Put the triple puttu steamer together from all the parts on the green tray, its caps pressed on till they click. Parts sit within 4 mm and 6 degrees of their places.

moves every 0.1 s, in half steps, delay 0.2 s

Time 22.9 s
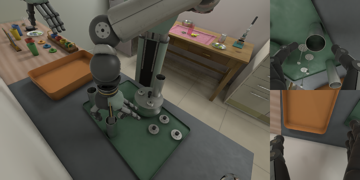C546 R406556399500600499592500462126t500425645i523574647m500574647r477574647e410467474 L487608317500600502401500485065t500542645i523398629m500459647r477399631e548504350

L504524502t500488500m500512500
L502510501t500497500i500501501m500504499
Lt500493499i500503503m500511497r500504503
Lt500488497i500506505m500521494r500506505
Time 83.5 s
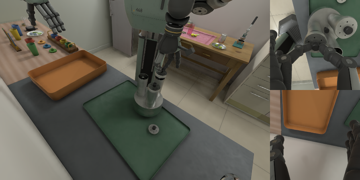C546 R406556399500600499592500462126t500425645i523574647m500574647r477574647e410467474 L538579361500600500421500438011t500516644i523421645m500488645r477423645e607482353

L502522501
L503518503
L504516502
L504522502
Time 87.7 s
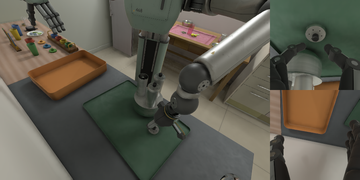C546 R406556399500600499592500462126t500425645i523574647m500574647r477574647e410467474 L535626321487596523412500452036t500528645i523398629m500474646r477398629e598516341

hold
L502506501t500497500m500502500
L502518501t500494500m500506500
L501526503t500491500m500509500
L501528503t500489500m500511500
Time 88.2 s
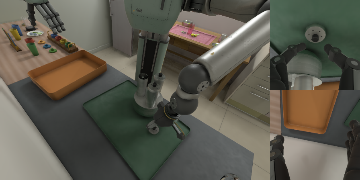C546 R406556399500600499592500462126t500425645i523574647m500574647r477574647e410467474 L535627321487596523412500452035t500527645i523398629m500475646r477398629e598516340

L502522501t500499500m500502500
L502512501t500493498i500503502m500510497r500503503
L501502503t500499500i500500499m500501500r500499500
L503500503t500496501i500499499m500503501
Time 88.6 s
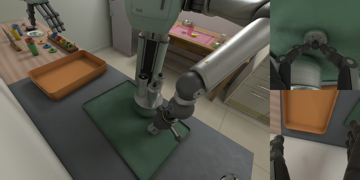C546 R406556399500600500592500462126t500425645i523574647m500574647r477574647e410467474 L535633321487596524412500452018t500519645i523398629m500483646r477398629e597520340

Lt500498500i500498499m500503500r500500499
L502500501t500492497i500502502m500513495r500502502
L502492501t500487494i500506505m500521490r500505504
L502478501i500506505m500521490r500506505
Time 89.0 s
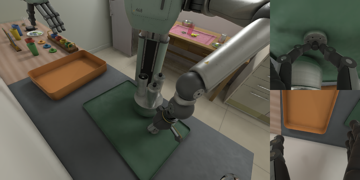C546 R406556399500600499592500462126t500425645i523574647m500574647r477574647e410467474 L535633322487596523412500452013t500517645i523397629m500486646r477400631e597520340

L502452501t500485494i500506505m500522489r500507505
L501426503t500486494i500506505r500506505
L501408503i500507505r500506504e507446508
L502400501i500507505r500506504
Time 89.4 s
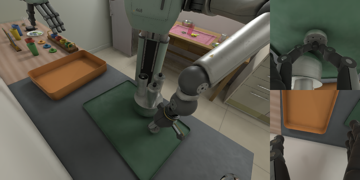C546 R406556399500600500592500462126t500425645i523574647m500574647r477574647e410467474 L535626321487596523412500452011t500516644i523404635m500487645r477407637e598517340

L502394501i500507504
L501394503i500506504r500504502
L500396504
L498396508500498500500i500504502r500502501
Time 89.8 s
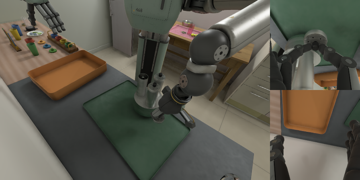C546 R406556399500600500592500462126t500425645i523574647m500574647r477574647e409467474 L535603321487596523412499452011t500516644i523413641m500487645r477413641e602505343

L495406520501494498500i500501501r500504502
L489414534501488498500
L480430553500480500500i500501500e517470516
L474444572502474501500i500497498r500503501e521476516
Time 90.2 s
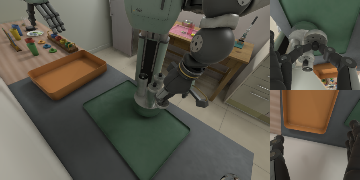C546 R406556399500600500592500462126t500425645i523574647m500574647r477574647e409467474 L534582324487597522414500449011t500516644i523415643m500487645r477417643e605494347

L471460583502470501500e516492509
L465472592500466500500i500501500r500502501
L465486590500466500500i500501501r500502501
L468496584502468501500
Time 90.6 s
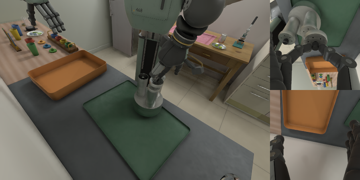C546 R406556399500600499592500462126t500425645i523574647m500574647r477574647e409467474 L527571340482597518427500432011t500516644i523413641m500487645r477421644e610489350

L473508573502472501500i500502501
L479522554502478501500i500498499
L489532534502486501500
L496540518i500498499
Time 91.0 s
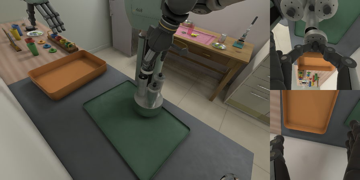C546 R406556399500600499592500462126t500425645i523574647m500574647r477574647e410467474 L520571357479597514444499417011t500516644i523416643m500487645r477422645e610490350

L500530504i500499499e494512493
L501516503e495502498
L501502503
hold
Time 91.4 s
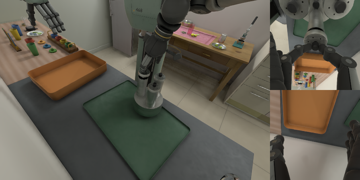C546 R406556399500600500592500462126t500425645i523574647m500574647r477574647e410467474 L519578360478597514447500415011t500516644i523414642m500487645r477422645e608494348

hold
L503508499501500498500
L503516497502500496500
L503522499
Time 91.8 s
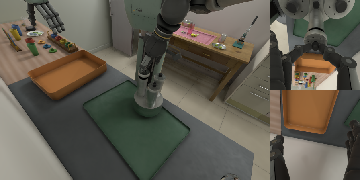C546 R406556399500600499592500462126t500425645i523574647m500574647r477574647e409467474 L519578360478597514447500415011t500516644i523416643m500487645r477422645e608493348

L502524501
L504522502
L504518502
L502516501
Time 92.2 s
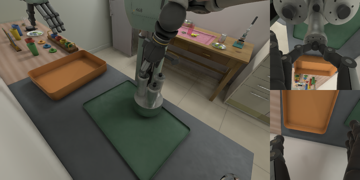C546 R406556399500600499592500462126t500425645i523574647m500574647r477574647e409467474 L519584360480597515447502415011t500516644i523416643m500487645r477422645e606496347

L504522502
L504526502
L504528502
hold
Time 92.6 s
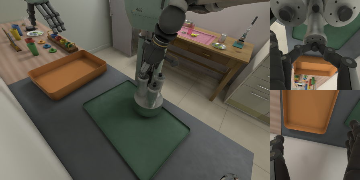C546 R406556400500600499592500462126t500425645i523574647m500574647r477574647e409467474 L519585360479597514447501415010t500515643i523416643m500487644r477422645e606497346

L505526502
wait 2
L505518502503500497500t500494499i500497498m500512497
L505510502t500500501i500499500m500501500
L505508502t500501500m500500501
L505504502m500499500
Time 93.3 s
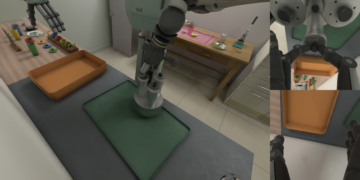C546 R406556400500600499592500462126t500425645i523574647m500574647r477574647e409467473 L519585359479597514447501415010t500514642i523416643m500486644r477422645e606498346

L505502504t500501500
L505500504t500502500m500499500r500498499
L503496503t500507501i500496497m500495501r500494497
L504492502t500513502i500489493m500489502r500486492
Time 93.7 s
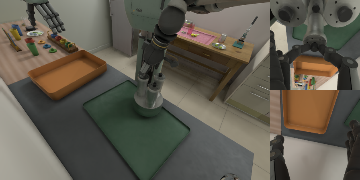C546 R406556399500600499592500462126t500425645i523574647m500574647r477574647e410467474 L519585359479597515447502415014t500516642i523416643m500484644r477422645e606497346

L502476501t500512502i500486490r500486492
L504458502t500508501m500494501r500487491
L513444501t500503501i500491493r500488491e515468516
L524438500r500491493
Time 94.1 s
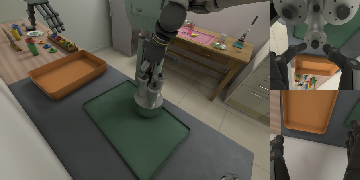C546 R406556399500600500592500462126t500425645i523574647m500574647r477574647e410467474 L519582359480597515447502415034t500526644i523405636m500475646r477409638e607496346

L546438497r500494495
L562448493i500498498
L561462493
L546474495r500499499
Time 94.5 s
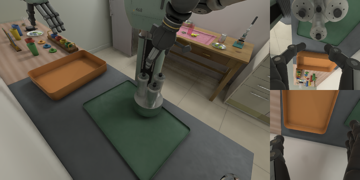C546 R406556399500600499592500462126t500425645i523574647m500574647r477574647e409467474 L526569359479597515447502415036t500528645i523399630m500474646r477399630e614490351

L525488498
hold
hold
hold
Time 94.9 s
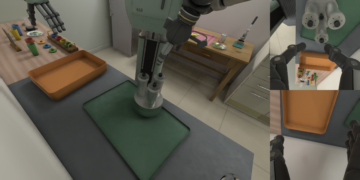C546 R406556399500600499592500462126t500425645i523574647m500574647r477574647e409467474 L534564357479597515447502415036t500528645i523398629m500474646r477398629e623490355

L501498503
hold
hold
L501498503
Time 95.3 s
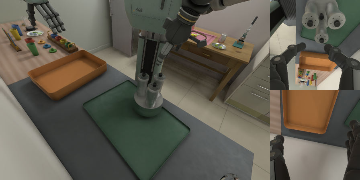C546 R406556399500600499592500462126t500425645i523574647m500574647r477574647e409467474 L534564357480597515447502415036t500528645i523398629m500474646r477398629e623490355

hold
hold
hold
hold
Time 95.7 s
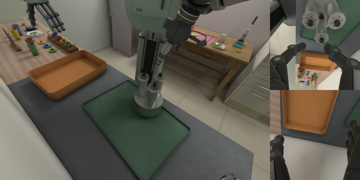C546 R406556399500600499592500462126t500425645i523574647m500574647r477574647e409467474 L534564358480597515447502415036t500528645i523398629m500474646r477398629e623490355

hold
hold
hold
hold
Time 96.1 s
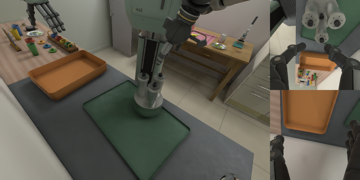C546 R406556399500600499592500462126t500425645i523574647m500574647r477574647e409467474 L534564358480597515447502415036t500528645i523398629m500474646r477398629e623490355

done
